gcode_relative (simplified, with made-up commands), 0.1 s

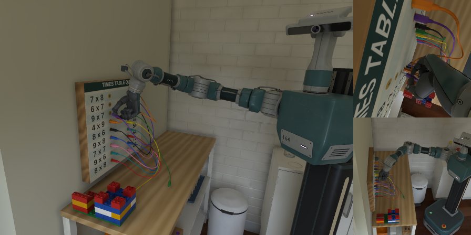R 707 -295 283, 72 27 -63, -40 -58 -71, 0, tips 18 35 107, 19 55 109, 6 45 65, -10 42 58, -21 41 53. Base. Camera 667 543 511, -24 -93 -26, -97 24 5

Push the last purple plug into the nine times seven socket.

G91 G1 X0.7 Y-0.7 Z0.0 A0.0 B0.0 C0.0 S0.0
